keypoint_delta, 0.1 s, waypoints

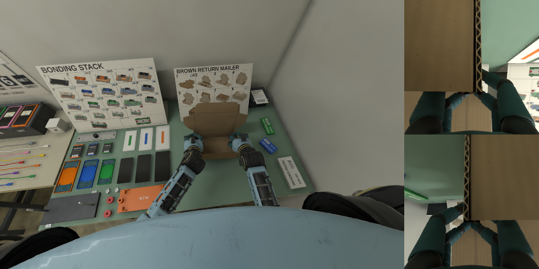R 171 629 357, -4 61 79, -100 0 -5, 4, tips 19 -10 131, 19 11 130, -19 5 129, -19 -7 129. L -41 631 351, -4 61 79, -100 0 -6, 5, tips 19 10 131, 19 -12 131, -19 -6 130, -19 6 129. Base. Head -7 59. Camera 1577, 0 86 51, 100 0 0

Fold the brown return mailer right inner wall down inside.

R501499496495499501504499501t500508497i500487494m500493497r500508496 L501498496504500501494500501t500494498i500509497m500506497r500494498 B515506521 E499498
